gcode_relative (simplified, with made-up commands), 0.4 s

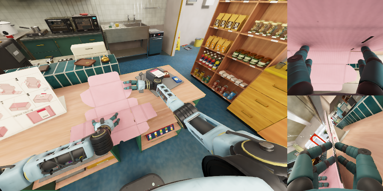R 639 -77 979, 21 98 5, 66 -10 -75, 4, tips 19 -13 127, 19 7 124, -19 12 126, -19 -5 124. L 474 79 888, 79 3 -61, -4 100 0, 112, tips 18 66 131, 19 -66 131, -19 -66 131, -19 66 131. Base. Head -20 45. Camera 128 -27 1387, 66 -24 -71, -34 -94 0

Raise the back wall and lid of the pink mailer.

T1 G91 G1 X-29.9 Y-2.3 Z18.3 A-1.7 B-14.2 C8.0 S44.2
T1 M100 (thumb) 0.0 -18.8 7.7
T1 M100 (index) 0.0 36.8 14.0
T1 M100 (middle) 0.0 34.5 13.6
T1 M100 (ring) 0.0 -32.9 13.7
T2 G91 G1 X0.0 Y0.3 Z-0.1
